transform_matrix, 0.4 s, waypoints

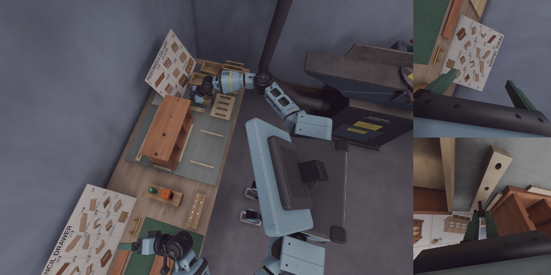R 674 -405 80, 53 31 -79, -50 87 0, 14. L 598 382 342, 84 28 -46, 43 15 89, 110. Base. Camera 338 213 1182, 13 -36 -92, -96 -28 -3
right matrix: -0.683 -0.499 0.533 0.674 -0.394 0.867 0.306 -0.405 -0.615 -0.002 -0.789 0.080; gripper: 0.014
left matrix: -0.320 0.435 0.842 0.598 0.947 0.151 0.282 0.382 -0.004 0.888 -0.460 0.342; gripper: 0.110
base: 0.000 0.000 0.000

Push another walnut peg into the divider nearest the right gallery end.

right matrix: -0.684 -0.499 0.533 0.672 -0.395 0.867 0.305 -0.408 -0.614 -0.002 -0.790 0.222; gripper: 0.000
